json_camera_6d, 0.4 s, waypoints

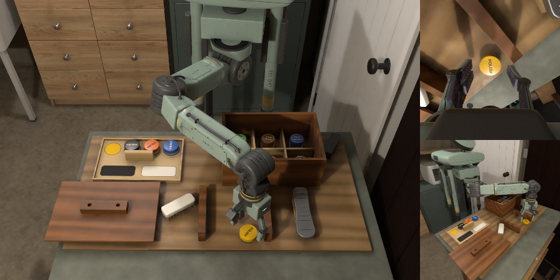R 105 232 1212, 0 69 72, 69 52 -50, 70. Base. Camera 1097, -1 -69 -72
{"arm": {"position": [0.105, 0.232, 1.212], "rotation": [0.723, -0.499, 0.477, 0.691, 0.519, -0.503], "gripper": 0.070}, "base": [0.000, 0.000, 0.000]}

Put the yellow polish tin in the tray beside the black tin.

{"arm": {"position": [0.106, 0.247, 1.226], "rotation": [0.723, -0.500, 0.477, 0.691, 0.520, -0.503], "gripper": 0.030}, "base": [0.000, 0.000, 0.000]}
